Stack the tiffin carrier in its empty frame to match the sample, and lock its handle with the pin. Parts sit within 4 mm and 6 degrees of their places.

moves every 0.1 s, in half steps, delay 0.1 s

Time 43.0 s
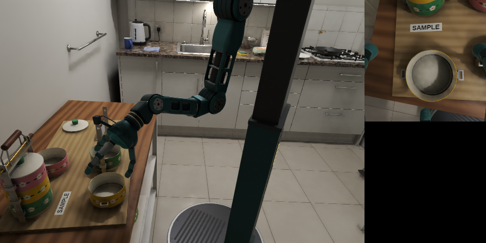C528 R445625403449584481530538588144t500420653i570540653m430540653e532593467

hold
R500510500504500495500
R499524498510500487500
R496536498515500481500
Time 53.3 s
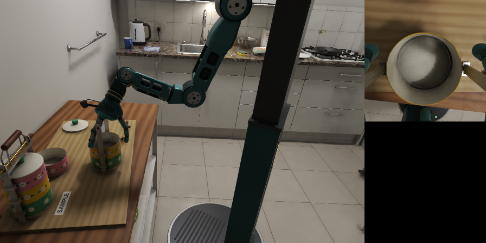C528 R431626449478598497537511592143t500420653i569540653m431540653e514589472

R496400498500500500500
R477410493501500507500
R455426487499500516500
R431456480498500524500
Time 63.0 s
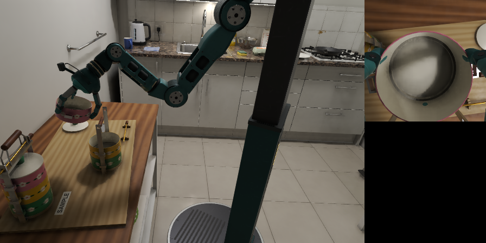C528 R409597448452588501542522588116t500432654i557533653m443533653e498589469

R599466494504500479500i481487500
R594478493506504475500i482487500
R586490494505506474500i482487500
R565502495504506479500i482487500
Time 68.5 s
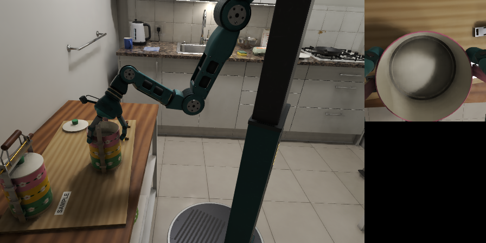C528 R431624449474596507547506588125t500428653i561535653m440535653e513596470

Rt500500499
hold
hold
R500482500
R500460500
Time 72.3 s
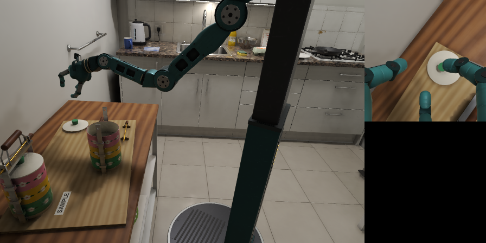C528 R376606511443579522582554518058t500462653i532518653m468519653e487580487

R502502499
R502508499e502510499
R500520500e502522499
R500534500e500536500
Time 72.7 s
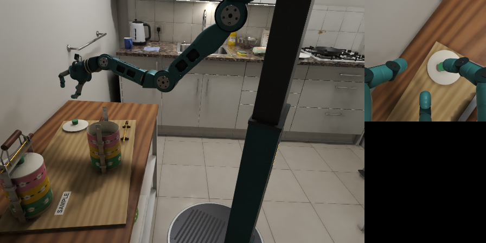C528 R376608511443579522582554518058t500462653i532519653m468519652e487581487

R500546500e500544500
R500556500e502546499
R500552500e502544499
R500544500e500542500
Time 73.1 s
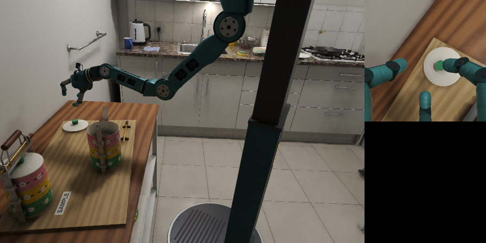C528 R376619511443579522582554518058t500462653i532519653m468519652e487589487

R500538500e500542500
R500540500e500542500
R500544500e500542500
R500542500e500542500
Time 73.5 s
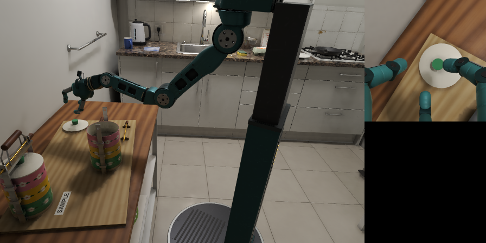C528 R376628511443579522582554518058t500462653i532519653m468519652e487599487

R500540500e500542500
R500534500e500542500
R500522500e498534501
hold
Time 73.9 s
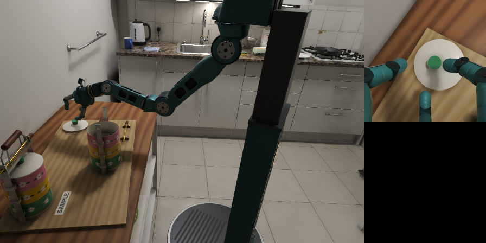C528 R376636511443579522582554518058t500462653i532519653m468519652e487608487

hold
hold
hold
Rt500505499i505503500m504498500
R500502500t500505502i508505500m504498501
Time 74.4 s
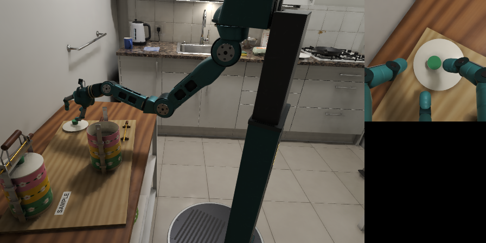C528 R376636511443579522582554518058t500462653i532519653m468519652e487610487

Rt500505502
Rt500505502i508505500m504498501
Rt500505502i507504500m504498501
Rt500505502m504498501
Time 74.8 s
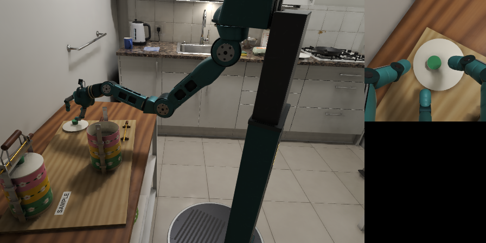C528 R376636511443579522582554518058t500468655i540523653m471517653e487610487

Rt500506501m504498501
Rt500509499m504498501
Rt500510498m504498501
Rt500510498m504498501
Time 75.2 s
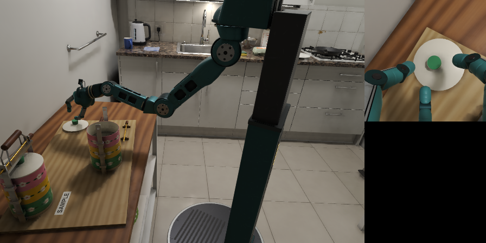C528 R376636511443579522582554518053t500475656i545526653m476514654e487610487

Rt500510498m504498501
Rt500510498m505497500
R498502501m505497500
R488514501499500496500m506496499
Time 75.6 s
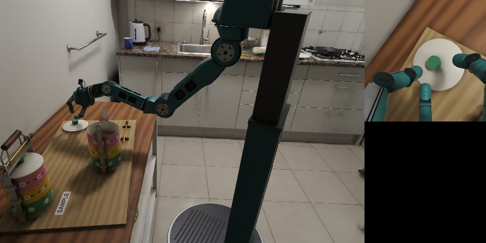C528 R376636511443579522582554518041t500488654i545526653m480512656e487610487

R478528502499500488500m506496499
R470540500497500482500m507496498
R470546500497500482500m507496498
R481542502499500488500m506497498
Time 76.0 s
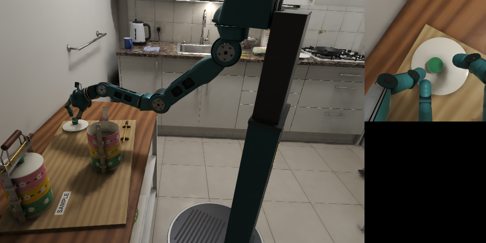C528 R372642512450584521586548517033t500492653i545526653m487507655e480604488

R494534502
R501526504
R503518508
R502510506
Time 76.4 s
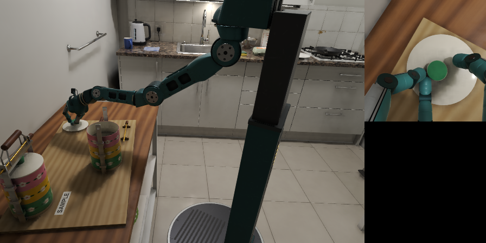C528 R369650512454587520589543517030t500492653i545526653m492505653e475598489

hold
hold
hold
Rt500504500i496498500m504497500
hold
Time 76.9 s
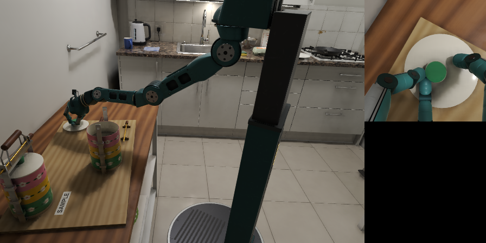C528 R370651513454586520589543517030t500492653i545526653m492505653e475597490

Rt500502499i496498500
Rt500501499i496497500
Ri496497500m503498498
Ri496497500
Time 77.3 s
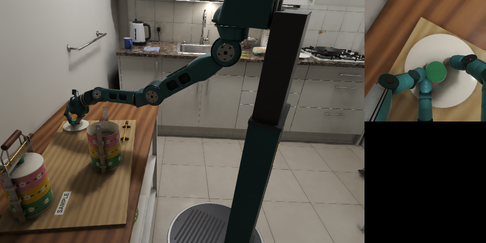C528 R370651513454586520589543517025t500492653i540523653m493504654e475597490

Ri496497500
Ri495497500
hold
Ri495497500
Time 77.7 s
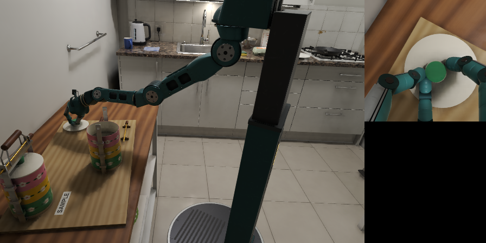C528 R370651513454586520589543517021t500492653i535520653m493504654e475597490

Ri495497500
Rt500505498i496498499m506497497
Rt500509495i491495497m512493493
Rt500513493i485492495m517490489
Rt500513493
Rt500513493i486492495m517490489
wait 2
R500478500
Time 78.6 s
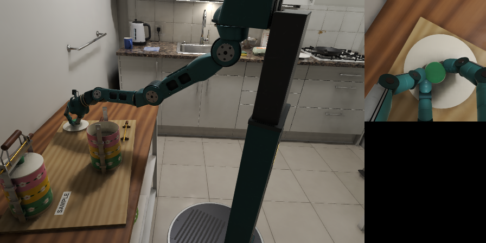C528 R370652513454587520589543517016t500493653i532518652m495503653e475597490

R500454497500498500500
R507430492501496502500
R517418482500492503500t500514492i485491495m518490488
R534424459501484507500t500515491i483490494m519489486
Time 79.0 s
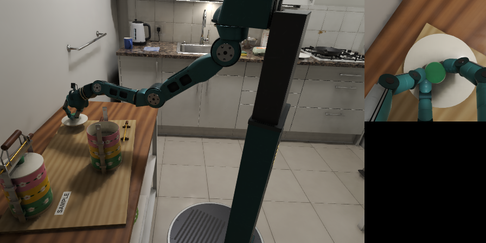C528 R371640511453586519588544519016t500493653i532518652m494503653e477600489

R549436439502478509500t500517490i481489493m521488484
R556444429502474509500i480488493m522487484
R555444427502474509500t500517490
R552442427502474506500
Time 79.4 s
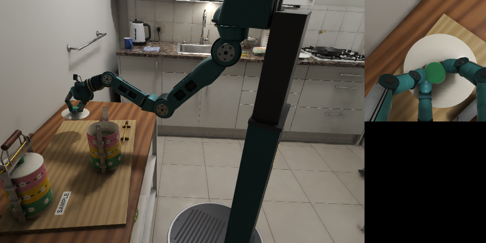C528 R381626498444582512580549533016t500493653i531518652m495503653e486610486

R550440428501476502500
R546436429500476500500
R544434430502478499500
R544432430500478497500
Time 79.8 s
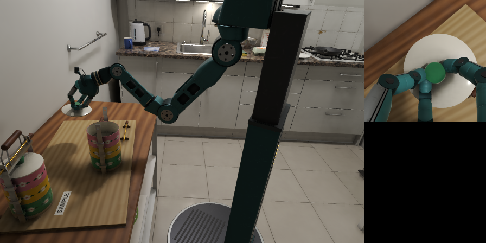C528 R391613482441581502572551547016t500493653i531518652m495503653e491614482

R545432427502478496500
R546434429501478494500
R550438428501476494500
R556444426501472494500
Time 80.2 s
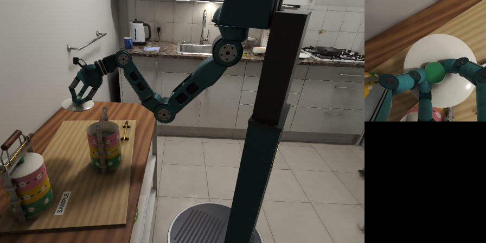C528 R401599467444583494565548559016t500493653i531518652m495503653e487612478

R560456428501472492500
R561472435501472492500
R558490445501472492500
R541506461499480493500
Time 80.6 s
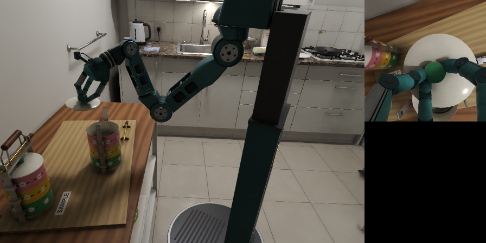C528 R415591452450585485554545571016t500493653i531518652m495503653e483608474

R523516477499488496500
R510512490
hold
hold
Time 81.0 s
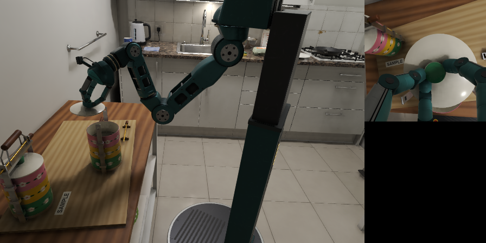C528 R419593447453586481550544575016t500493653i531518652m495503653e485610473

hold
R522504496500500497500
R545510493
R557518492500500497500
R555528490502500496500
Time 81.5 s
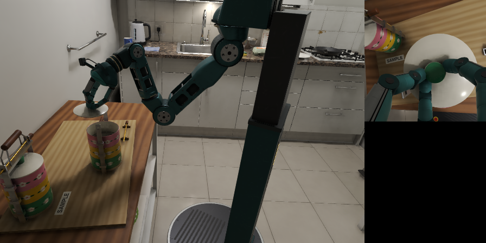C528 R424595446454587481550543575016t500493653i531518652m495503653e487612472

R537550492
R513566497
R503562500
R500548500
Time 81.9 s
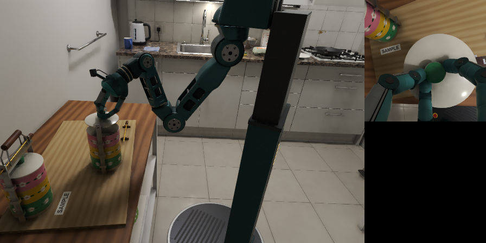C528 R432605445456588481551541575016t500493653i531518652m495503653e498619471

R500532500
R500520500
hold
R501502502
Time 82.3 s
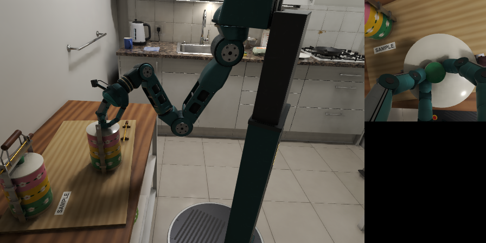C528 R432613445456588481551541575016t500493653i531518652m495503653e505623472

hold
hold
R500502500i502501500m522487484
Ri510506502
hold
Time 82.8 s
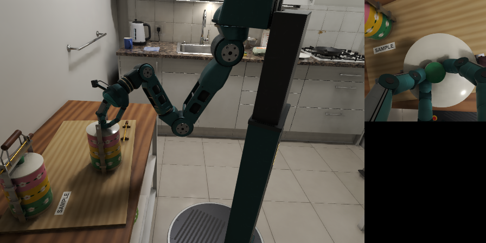C528 R432613445456588481551541576016t500493653i532518652m495503653e505623472

Rt500517490i510506501
Ri508504499
Ri506504499
hold
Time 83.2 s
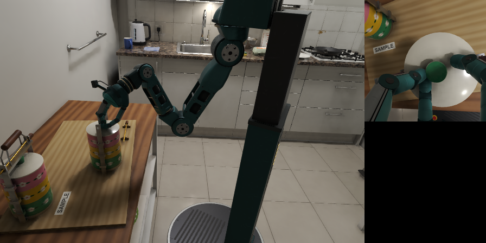C528 R432613445456588481551541576024t500494652i543525654m495503653e505623472

hold
hold
R500486497t500486500i474485500m490506499
R502466493t500481500i479488500m479512500
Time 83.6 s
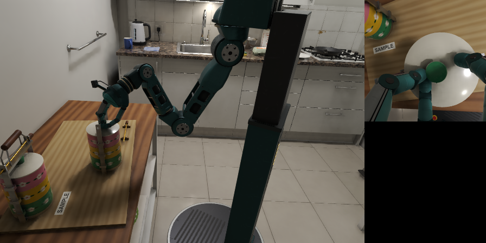C528 R432613445456588482551541575027t500494652i546527653m495503653e505623472

R502440496t500476500i487492499m476514500
R499426508t500477500i500500498m477513501
R492428542505496504500t500485500
R486442574510494510500
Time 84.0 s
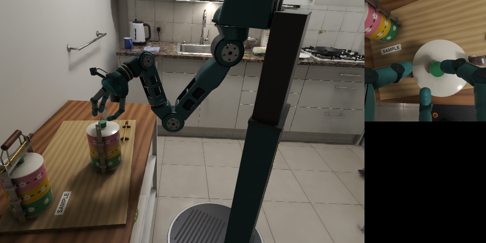C528 R432600446456588482550541576050t500467652i530517652m471517653e495618471

R481458593511492511500i502501500m498501500
R475474598513492510500t500500501
R465498598516494511500
R457520591516494511500t500501500
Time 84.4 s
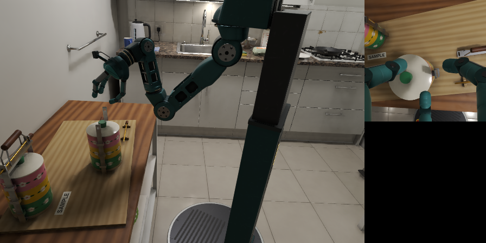C528 R427592466449585487543538582058t500462653i532518652m467519653e487611482

R455542583515494509500
R455558576513496507500
R458568570513496507500
R460574566512496506500
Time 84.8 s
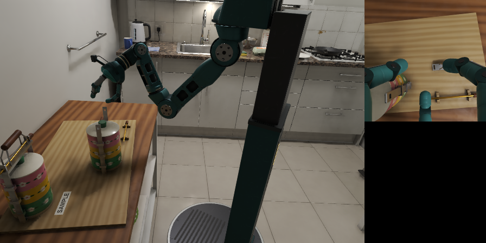C528 R417602485445583494537531588058t500463652i532518652m467519653e491613491

R462578562512494503500
R464578561512494503500
R467572556510494503500
R473566546508496501500
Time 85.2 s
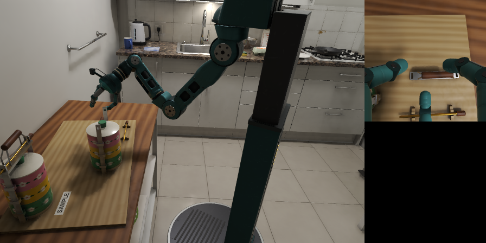C528 R409619498443582498532524592058t500463652i532518652m467519653e496615494

R479548534508498501500
R486532524506498501500
R494516512
hold
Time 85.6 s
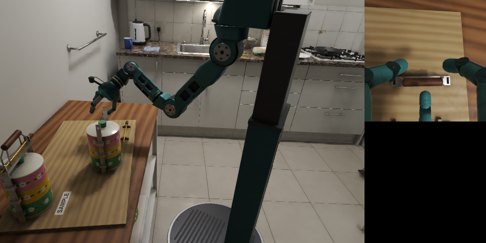C528 R405628506443582501530520593058t500463652i532518652m467519653e496615496

hold
hold
Rt500509501i495497501m497502500
Rt500505503i496498502
Rt500505503i496498502
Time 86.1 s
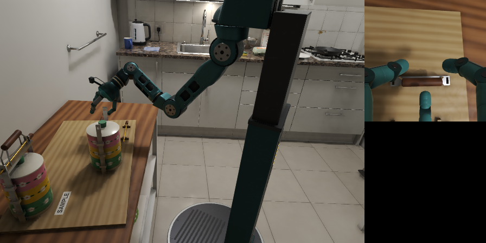C528 R405628506442582501530520593055t500467653i530518653m466519653e496615496

Rt500505502i496498501
Rt500506501i496498501
Rt500508500i496497501
Rt500509500i496497501
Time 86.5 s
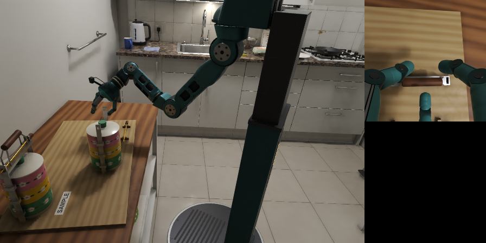C528 R405628506442582501530520593048t500473656i526515654m465520653e496615496

Rt500510499i496497501
Rt500511498i496497501
Rt500511497i495497500
Ri494496500
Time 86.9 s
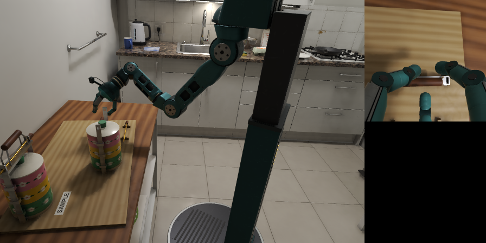C528 R405628506442582501530520593037t500486654i522512656m465520653e496615496

Ri493496499
Ri493496498
R500506500498500494500i492495498
R500514500497500487500i492496498
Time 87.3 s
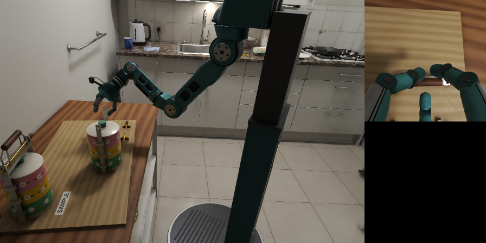C528 R405629506443582501530520593027t500491653i514508655m465520653e496615496

R500520500497500480500i494497498
R501526502496500475500
R500530503494500476500
R498530501494500476500
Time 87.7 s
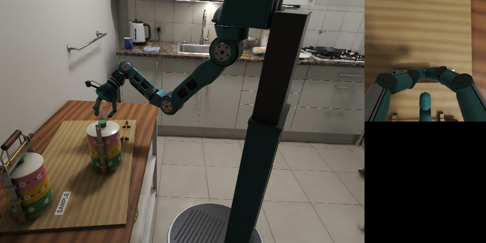C528 R406634506456590498533518593022t500491653i508505653m465520653e492612497

R497532500497500482500
R494532499498500491500
R494528499
R500522500
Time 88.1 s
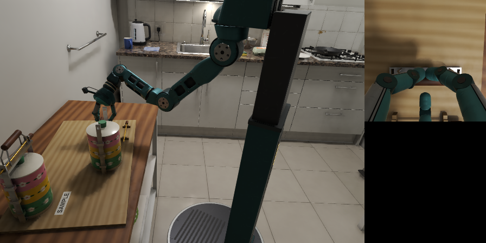C528 R405641506466594495535517592022t500491653i508505653m465520653e488608498

hold
R500504500
hold
hold
